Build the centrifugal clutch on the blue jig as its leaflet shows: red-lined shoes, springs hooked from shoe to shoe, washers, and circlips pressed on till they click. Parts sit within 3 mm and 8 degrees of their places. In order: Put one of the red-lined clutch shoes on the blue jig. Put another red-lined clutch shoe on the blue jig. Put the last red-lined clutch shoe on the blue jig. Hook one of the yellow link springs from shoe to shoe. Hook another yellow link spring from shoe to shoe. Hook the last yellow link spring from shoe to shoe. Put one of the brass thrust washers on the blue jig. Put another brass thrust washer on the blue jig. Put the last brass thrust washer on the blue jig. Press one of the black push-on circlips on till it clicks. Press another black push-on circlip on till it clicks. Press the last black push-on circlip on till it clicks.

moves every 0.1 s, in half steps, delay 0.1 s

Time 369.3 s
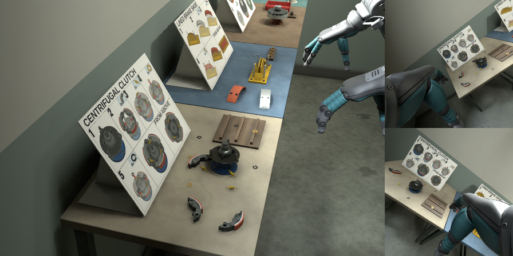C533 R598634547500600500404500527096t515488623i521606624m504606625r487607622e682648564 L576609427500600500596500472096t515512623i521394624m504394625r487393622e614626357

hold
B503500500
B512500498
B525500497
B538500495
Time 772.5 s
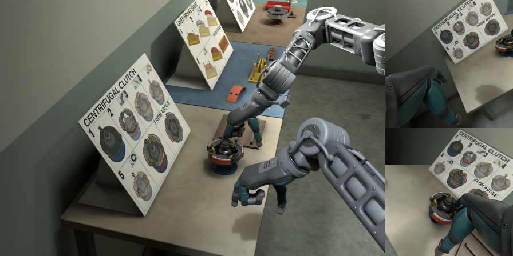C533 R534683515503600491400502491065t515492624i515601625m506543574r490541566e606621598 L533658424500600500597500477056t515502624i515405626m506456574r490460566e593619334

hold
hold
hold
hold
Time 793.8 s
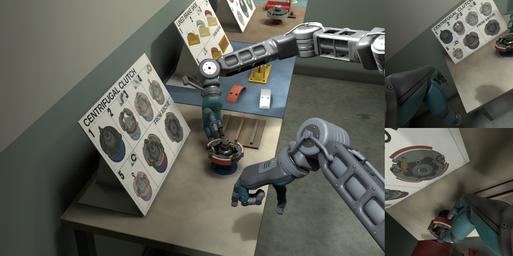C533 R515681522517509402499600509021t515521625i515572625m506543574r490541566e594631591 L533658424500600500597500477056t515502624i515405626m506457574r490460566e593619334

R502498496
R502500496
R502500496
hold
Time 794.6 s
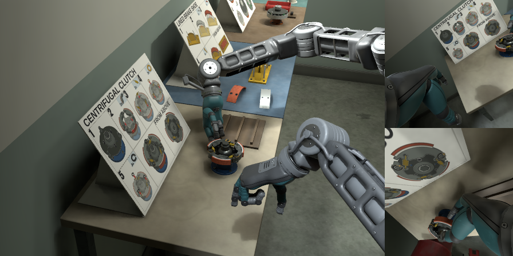C533 R515681522517509402499600509022t515521625i515572625m506543574r490541566e594631591 L533658424500600500597500477056t515502624i515405626m506457574r490460566e593619334

R504512502
R512510498
R518506494
R518502492
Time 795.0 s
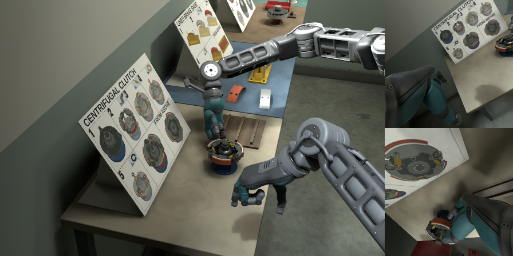C533 R517683522517509402499600509022t515521625i515572625m506543574r490541566e595631591 L533658424500600500597500477056t515502624i515405626m506457574r490460566e593619334

R516500492
R508496494
R504494496
R500492500
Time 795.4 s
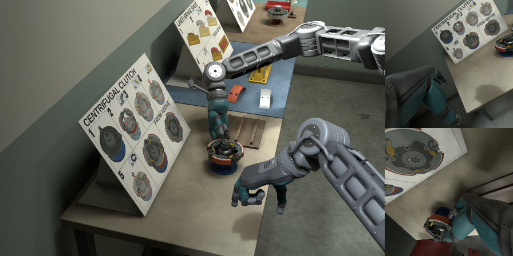C533 R519683520517509402499600509022t515521625i515572625m506543574r490541566e597631593 L533658424500600500597500477056t515502624i515405626m506457574r490460566e593619334

R500492500
R500492500
R500494500
R498496502
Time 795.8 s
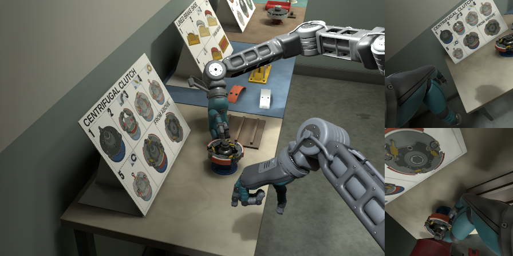C533 R520681521517509402499600509023t515521625i515574626m506543574r490541566e597630593 L533658424500600500597500477056t515502624i515405626m506457574r490460566e593619334

Ri501497500
R500498502i501496500
R500498502i501495499
R500498504
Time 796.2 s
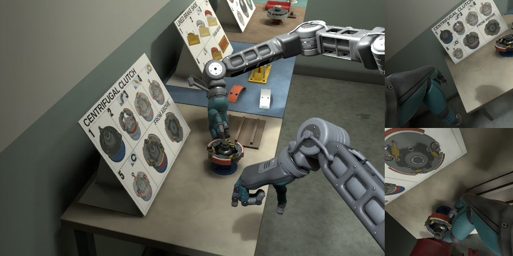C533 R520681521517509402499600509023t515521625i515575626m506543574r490541566e597630593 L533658424500600500597500477056t515502624i515405626m506456574r490460566e593619334

R498498504i500494499
R498498504i500494499
R498498504i500493499
hold
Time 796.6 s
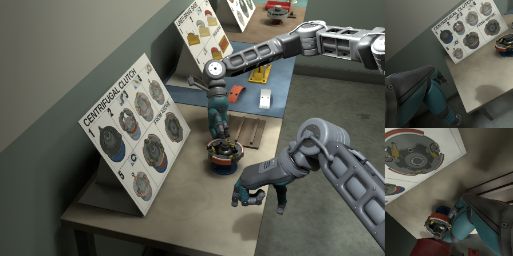C533 R519681521517509402499600509023t515521625i515575626m506543574r490541566e597630593 L533658424500600500597500477056t515502624i515405626m506456574r490460566e593619334

Ri501492499
Ri501492499
Ri501491499
hold
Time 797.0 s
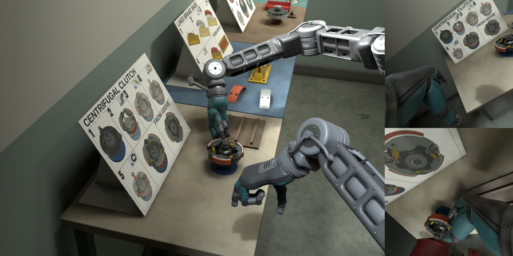C533 R519681522517509402499600509023t515521625i515574625m506543574r490541566e597630593 L533658424500600500597500477056t515502624i515405626m506456574r490460566e593619334

hold
hold
R500502498i501492499
R500508498
R500510498
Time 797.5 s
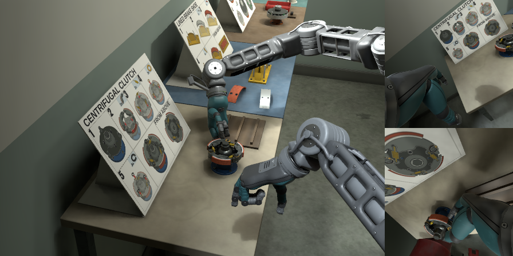C533 R519681522517509402499600509022t515521625i515573625m506543574r490541566e597630593 L533658424500600500597500477056t515502624i515405626m506457574r490460566e593619334

R500510498
R500506496i500496499
hold
R500500494i500499500
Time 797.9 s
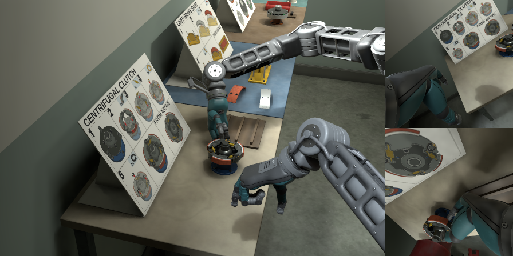C533 R519683522517509402499600509020t515521625i516568625m506543574r490541566e597631593 L533658424500600500597500477056t515502624i515405626m506456574r490460566e593619334

R500500494i499500500
R500496494i500501500
R500494496i500501500
R500492500i500502500
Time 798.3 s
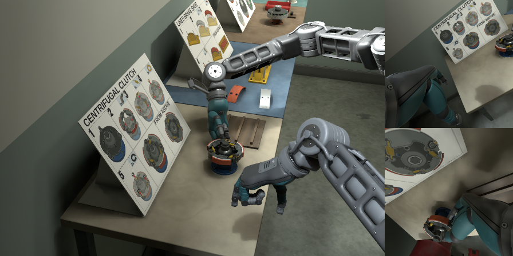C533 R519683521517509402499600509020t515521625i515569625m506543574r490541566e597631593 L533658424500600500597500477056t515502624i515405626m506456574r490460566e593619334

R500492500
R500492500
R500492500i500499500
hold
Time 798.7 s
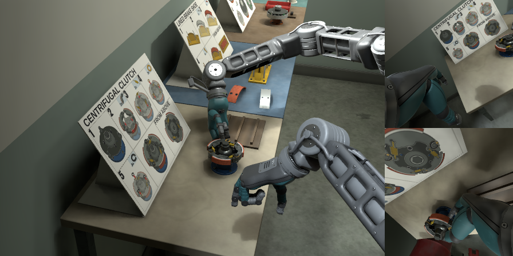C533 R519681521517509402499600509022t515521625i515574625m506543574r490541566e597630593 L533658424500600500597500477056t515502624i515405626m506456574r490460566e593619334

R500496500i500496500
hold
Ri501494499
R500498500i501493499
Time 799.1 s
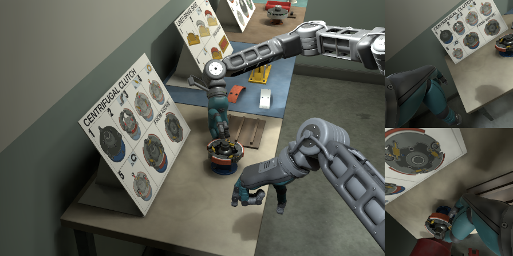C533 R519681521517509402499600509024t515521625i514576626m506543574r490541566e597630593 L533658424500600500597500477056t515502624i515405626m506457574r490460566e593619334

Ri501492499
hold
Ri500491499
hold
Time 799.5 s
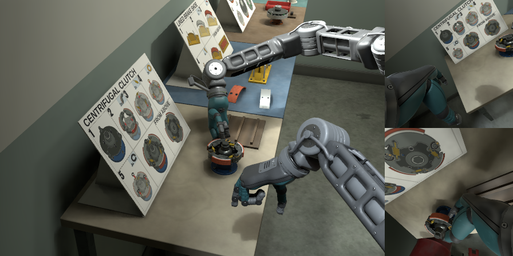C533 R520681521517509402499600509023t515521625i515575626m506543574r490541566e597630593 L533658424500600500597500477056t515502624i515405626m506457574r490460566e593619334

Ri501490499
hold
R498498502i501489498
hold
